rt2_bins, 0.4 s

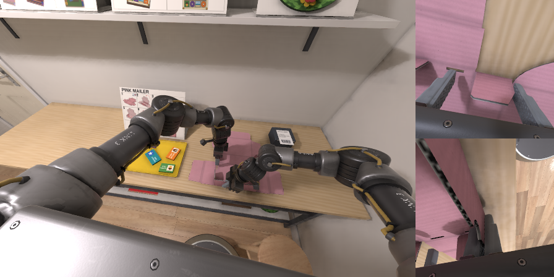R 421 -13 29, -2 46 -89, -100 -3 0, 3. L 575 43 39, 0 0 -100, 100 2 0, 85. Base. Head 11 49. Camera 127 15 700, 65 13 -75, 19 -98 0

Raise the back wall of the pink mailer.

0 128 128 128 128 128 128 255 112 127 143 128 128 128 60 128 128 128 128 128
